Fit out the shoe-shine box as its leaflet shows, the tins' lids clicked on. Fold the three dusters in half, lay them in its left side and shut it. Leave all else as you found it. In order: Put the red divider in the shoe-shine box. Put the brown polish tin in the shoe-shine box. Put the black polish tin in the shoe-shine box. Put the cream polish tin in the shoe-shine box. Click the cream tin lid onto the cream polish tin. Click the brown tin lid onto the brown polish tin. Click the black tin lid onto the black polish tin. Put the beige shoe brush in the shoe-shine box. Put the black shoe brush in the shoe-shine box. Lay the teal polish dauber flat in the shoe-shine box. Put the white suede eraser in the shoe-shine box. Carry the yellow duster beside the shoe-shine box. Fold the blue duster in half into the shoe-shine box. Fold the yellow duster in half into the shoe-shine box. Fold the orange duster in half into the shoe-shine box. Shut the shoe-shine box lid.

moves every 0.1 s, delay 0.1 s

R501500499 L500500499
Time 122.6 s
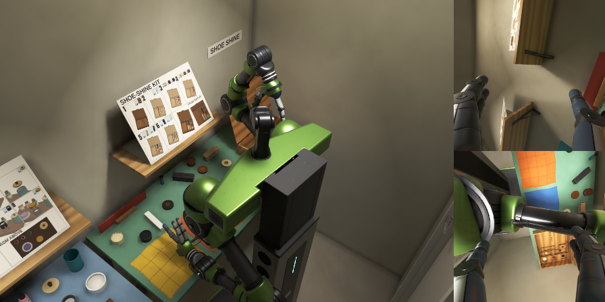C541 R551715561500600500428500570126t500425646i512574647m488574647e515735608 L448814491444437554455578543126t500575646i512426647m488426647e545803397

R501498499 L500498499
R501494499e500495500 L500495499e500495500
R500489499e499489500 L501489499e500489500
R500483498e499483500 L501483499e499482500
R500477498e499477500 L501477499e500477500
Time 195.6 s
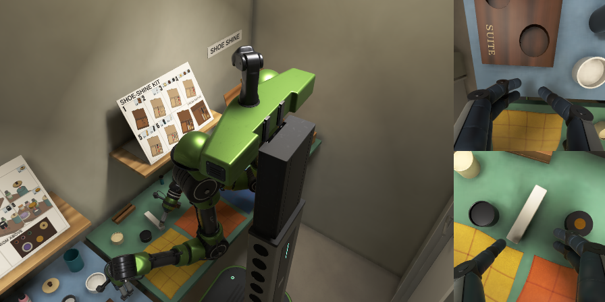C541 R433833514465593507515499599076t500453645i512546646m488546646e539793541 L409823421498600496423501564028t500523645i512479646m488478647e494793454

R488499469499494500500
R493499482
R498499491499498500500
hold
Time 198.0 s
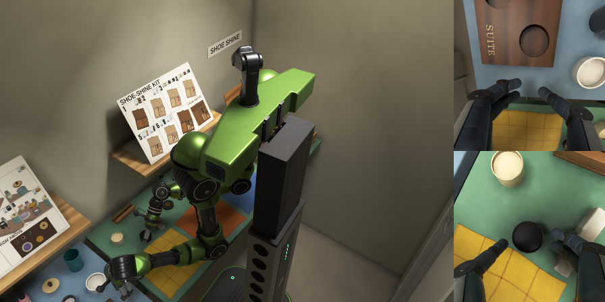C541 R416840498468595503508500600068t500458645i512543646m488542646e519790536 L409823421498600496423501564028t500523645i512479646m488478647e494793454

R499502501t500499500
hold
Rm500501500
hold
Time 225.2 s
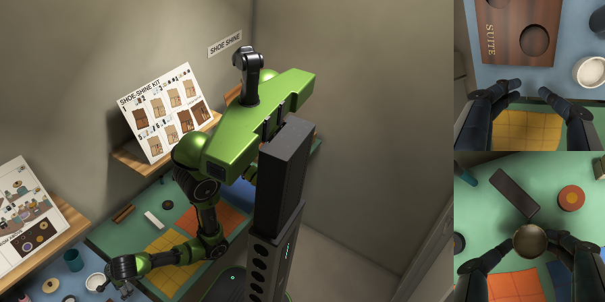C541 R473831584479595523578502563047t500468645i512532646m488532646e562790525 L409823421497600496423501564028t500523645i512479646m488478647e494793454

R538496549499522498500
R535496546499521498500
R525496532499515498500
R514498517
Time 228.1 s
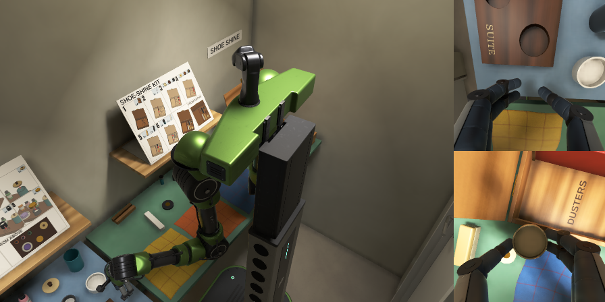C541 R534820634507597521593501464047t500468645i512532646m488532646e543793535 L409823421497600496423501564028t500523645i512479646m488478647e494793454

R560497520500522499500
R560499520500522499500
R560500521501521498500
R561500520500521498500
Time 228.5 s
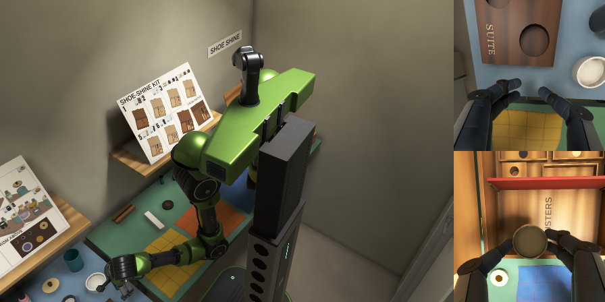C541 R555819641513598518581500441047t500468645i512532646m488532646e544794543 L409823421498600496423501564028t500523645i512479646m488478647e494793454

R561501521500521498500
R561501522501521499500
R560502524501521499500
R559503526501520499500
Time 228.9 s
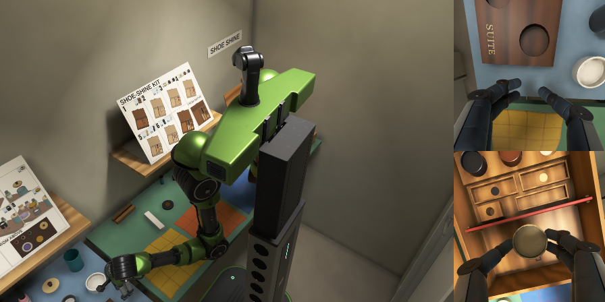C541 R578819650518597514562500421047t500468645i512532646m488532646e548793552 L409823421497600496423501564028t500523645i512479646m488478647e494793454

R558504529501520499500
R556509531501519499500
R553513532500518499500
R547518531500515499500
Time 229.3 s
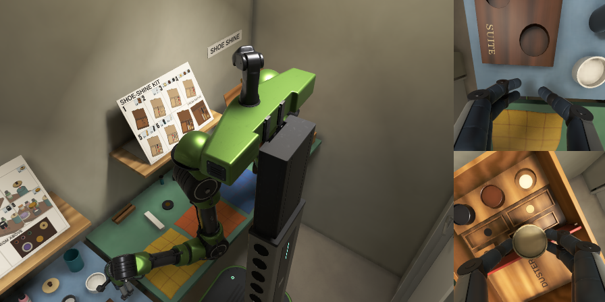C541 R595821659521597510544500410047t500468645i512532646m488532646e555790564 L409823421497600496423501564028t500523645i512479646m488478647e494793454

R541520529500513499500
R531519524501510499500
R523515518501507499500
R512509511
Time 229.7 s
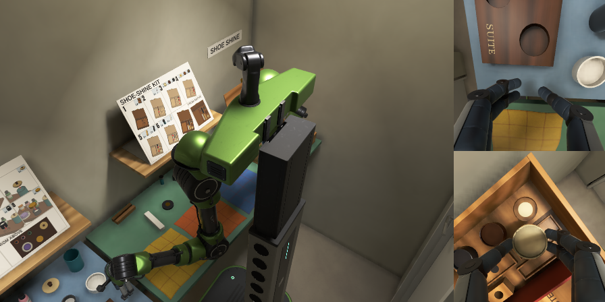C541 R609828668522597506530499405047t500468645i512532646m488532646e561786573 L409823421497600496423501564028t500523645i512479646m488478647e494793454

hold
hold
hold
hold
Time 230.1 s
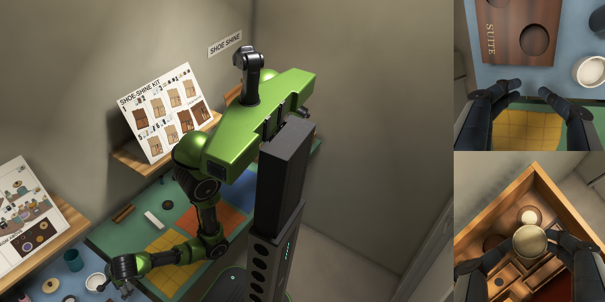C541 R611830671523597506529500404047t500468645i512532646m488532646e562786575 L409823421497600496423501564028t500523645i512479646m488478647e494793454

hold
Rt500510499i500490498m500491499
R500499498
hold
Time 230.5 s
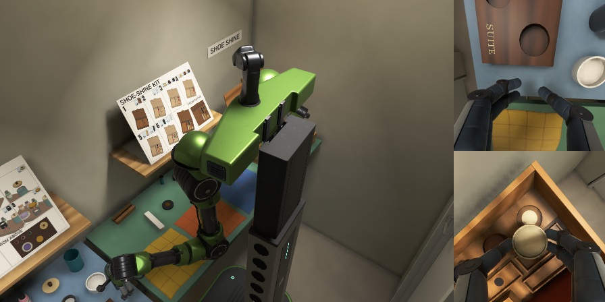C541 R611830670523597507529500404047t500467645i512532646m488531646e562786574 L409823421497600496423501564028t500523645i512479646m488478647e494793454

hold
hold
R503499499500501500500
R507500500500502500500
R512501502
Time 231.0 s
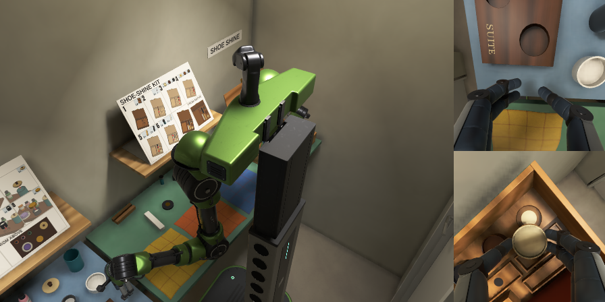C541 R612830670523597506528500404047t500467645i512532646m488531647e562786575 L409823421497600496423501564028t500523645i512479646m488478647e494793454

R515503503500502500500
R516504503500503500500
R517505503
R515507502500503500500
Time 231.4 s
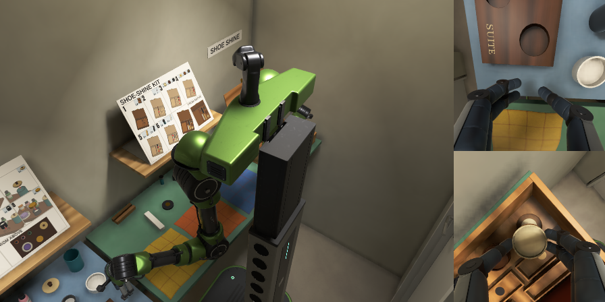C541 R617832672523597505525499403047t500467645i512532646m488531647e565784577 L409823421497600496423501564028t500523645i512479646m488478647e494793454

R512509501
R507509501
R503508500
hold
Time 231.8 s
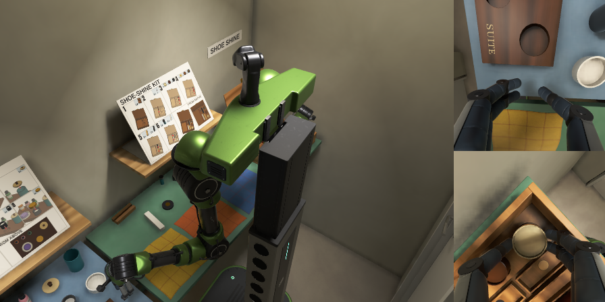C541 R620835673523597505523499403047t500467645i512532646m488531647e566783579 L409823421497600496423501564028t500523645i512479646m488478647e494793454

hold
hold
hold
R500500499
R500501500
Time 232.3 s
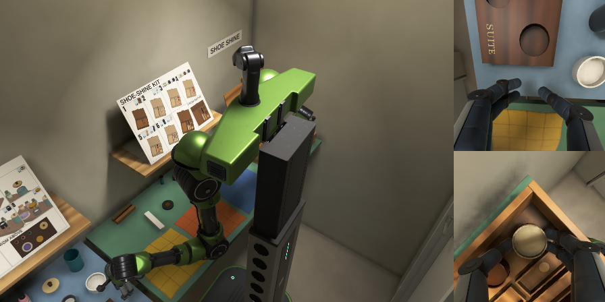C541 R620836673523597505523499403047t500467645i512532646m488531647e566783579 L409823421497600496423501564028t500523645i512479646m488478647e494793454

R500502500
R500502500
R500503499
R500503498
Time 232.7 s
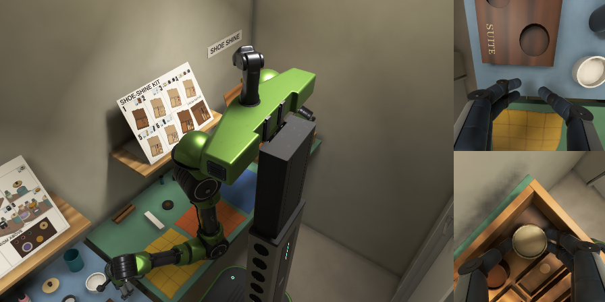C541 R620837673523597505523499403047t500467645i512532646m488531647e566783579 L409823421497600496423501564028t500523645i512479646m488478647e494793454

R500503498
hold
R500501499
hold
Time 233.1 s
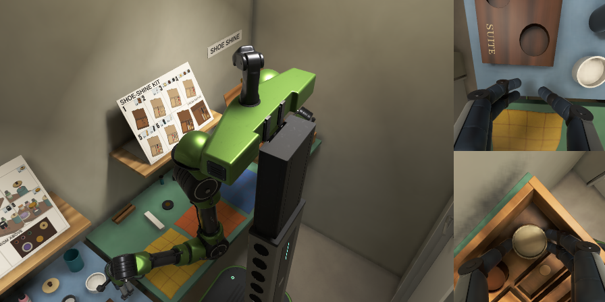C541 R620838673523597505523499403047t500467645i512532646m488531647e566783579 L409823421497600496423501564028t500523645i512479646m488478647e494793454

R500499499
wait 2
Rt500505499i500495499m500496499
Rt500501500i500499500m500499500
Rt500498500i500502500m500502500
Rt500497500i500503500m500503500
Rt500497500i500504500m500504500
hold
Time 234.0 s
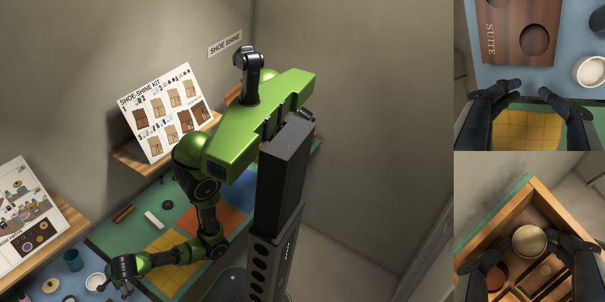C541 R620838673523597505524499403052t500464646i512534646m488533647e566783579 L409823421497600496423501564028t500523645i512479646m488478647e494793454

Ri500502500
Rt500499500
Rm500501500
Ri500502500
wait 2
R499488499
R497477498t500499500i500504500m500501500
R491462496
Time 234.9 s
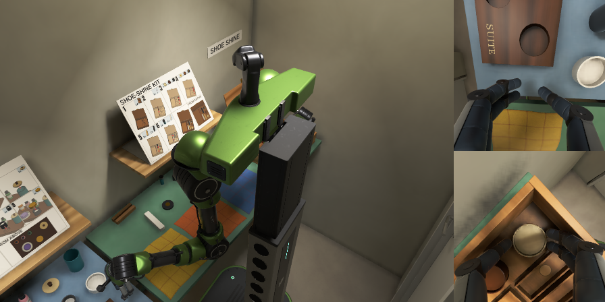C541 R620836673523597505523499403056t500463646i512536646m488536647e566783579 L409823421497600496423501564028t500523645i512479646m488478647e494793454

R482456493500498500500t500498500m500503500
R469460487500493501500t500498500
R458469481499487502500t500497500i500501500m500503500
R451480475499483503500t500498500
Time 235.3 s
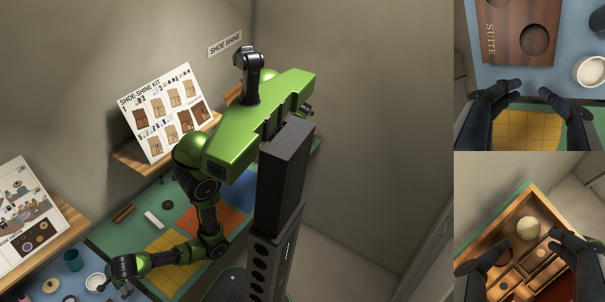C541 R613823670523597506528500404061t500461646i512539646m488538647e562786575 L409823421497600496423501564028t500523645i512479646m488478647e494793454

R449486474498480503500t500498500i500502500m500502500
R449490473498479504500
R450493473498479504500t500498500i500502500m500502500
R450495474498479504500
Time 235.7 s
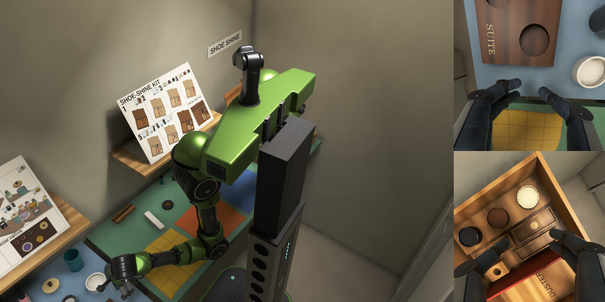C541 R596818662518598509549499413064t500459646i512540646m488540647e556789566 L409823421497600496423501564028t500523645i512479646m488478647e494793454

R450498474498478503500t500498500i500502500m500502500
R450499474498478503500
R451500474498478502500
R453500475498479502500t500499500m500501500
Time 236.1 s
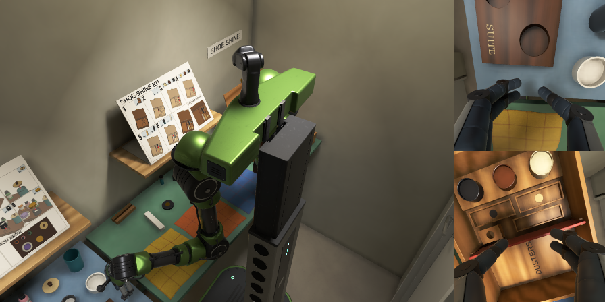C541 R579818653513599511569499427068t500457646i512542646m488542647e551792558 L409823421497600496423501564028t500523645i512479646m488478647e494793454

R454500476498479502500t500499500i500502500m500502500
R454500476498479502500t500499500
R453500476498478502500t500498500
R452500475498478502500
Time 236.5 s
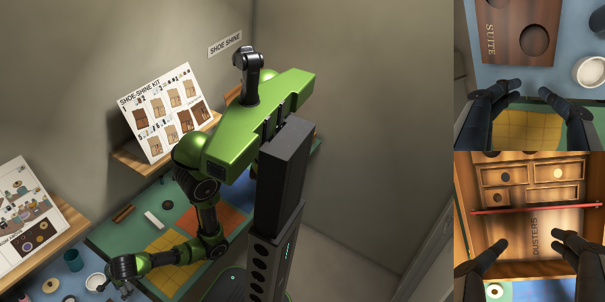C541 R563818645509599512585499447070t500456646i512543646m488543647e547793551 L409823421497600496423501564028t500523645i512479646m488478647e494793454

R451500475498479502500t500498500i500502500m500502500
R449501475498479502500
R448501476498480502500m500501500
R446503477498481502500
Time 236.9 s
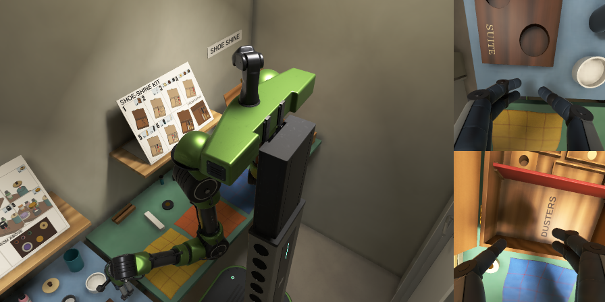C541 R546818636504599511595499469073t500454646i512545646m488545647e544794545 L409823421497600496423501564028t500523645i512479646m488478647e494793454

R446505478498483501500
R446509479498485501500
R446513481499486501500
R447518483499487501500
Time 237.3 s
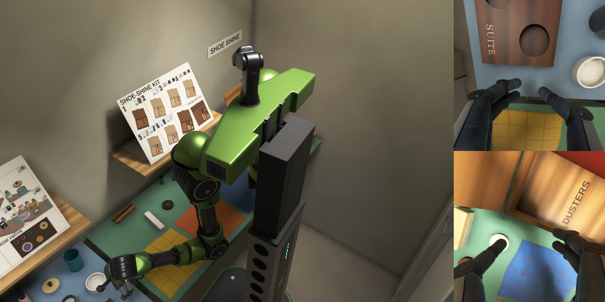C541 R527820629502600510599499489074t500454646i512545646m488545647e544794539 L409823421497600496423501564028t500523645i512479646m488478647e494793454

R449523485499488501500
R457529489499491501500
R467533493500494501500
R479532497500497501500
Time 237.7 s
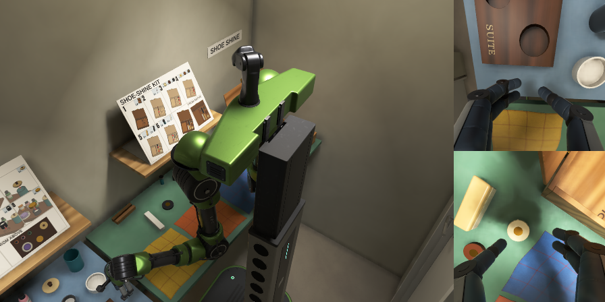C541 R510828624501600509600499502074t500454646i512545646m488545647e545793537 L409823421498600496423501564028t500523645i512479646m488478647e494793454

R488527499
R495517500
hold
hold
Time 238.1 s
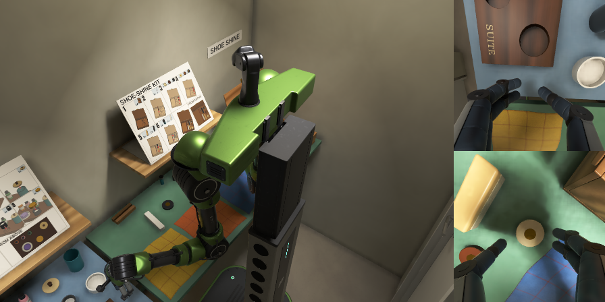C541 R506837624500600509600500504074t500454646i512545646m488545647e545793537 L409823421498600496423501564028t500523645i512479646m488478647e494793454

hold
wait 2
R501500500
R502500500
hold
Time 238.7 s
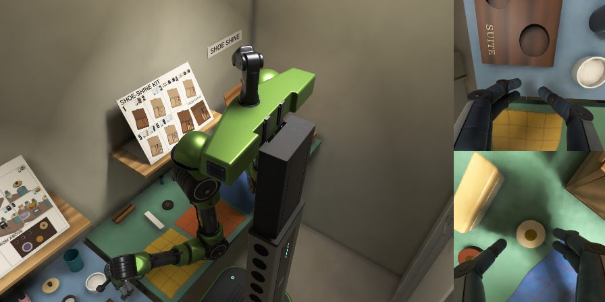C541 R506837624500600509600500504074t500454646i512545646m488545647e545793537 L409823421498600496423501564028t500523645i512479646m488478647e494793454

hold
hold
R501503500i500500501
R502507500i500499500
R502513500t500504500i500496500m500497500
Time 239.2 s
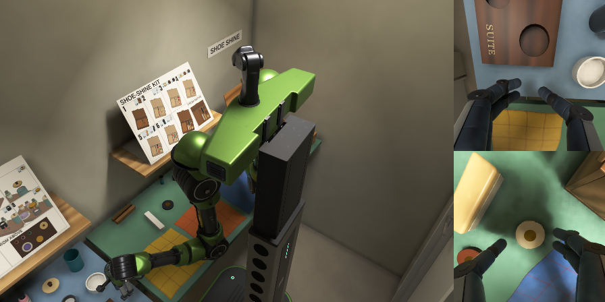C541 R506838624500600509600500504074t500454646i512545647m488545647e545793536 L409823421498600496423501564028t500523645i512479646m488478647e494793454

R502516500t500503500i500497500
R501515500t500504500m500497500
R501511500t500501500m500499500
R501506499
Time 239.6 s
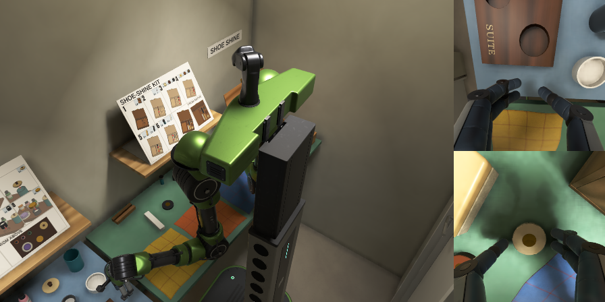C541 R506843624500600509600500504067t500458646i512542647m488542647e545793536 L409823421498600496423501564028t500523645i512479646m488478647e494793454

Rt500499500
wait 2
Rt500504500i500496500m500496500
Rt500505500i500495500m500495500
Rt500505500i500495500
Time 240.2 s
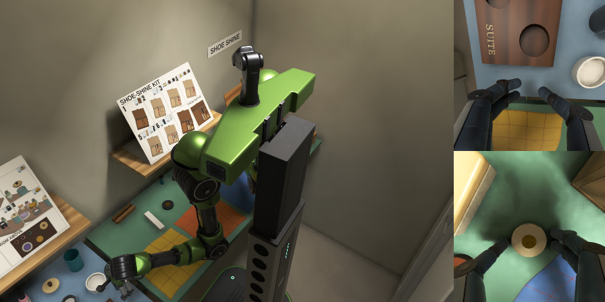C541 R507844624500600509600500504065t500459646i512541647m488542646e545793536 L409823421498600496423501564028t500523645i512479646m488478647e494793454

Rt500505500i500495500m500495500
R500500500t500505500i500495500m500495500
Rt500505500i500495500m500495500
Rt500505500i500495500m500500501
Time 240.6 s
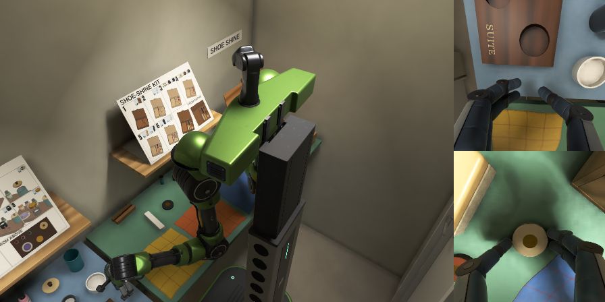C541 R507844624500600509600500504056t500464646i512535647m488539646e545793536 L409823421497600496423501564028t500523645i512479646m488478647e494793454

Rt500507499i500495499m500495500
Rt500514497i500489498m500489499
Rt500519494i500483496m500484497
Ri500482496
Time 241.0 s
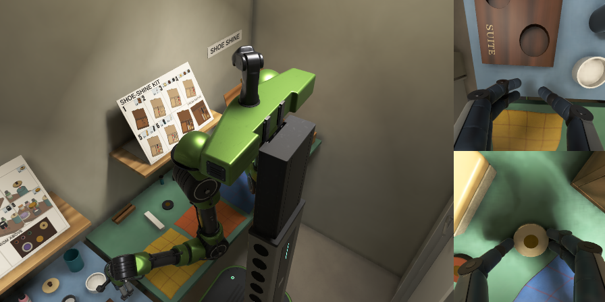C541 R507844624500600509600500504051t500468645i512535647m488537647e545793536 L409823421497600496423501564028t500523645i512479646m488478647e494793454

Rt500519495i500480496m500484497
hold
hold
R501498500
R501496500
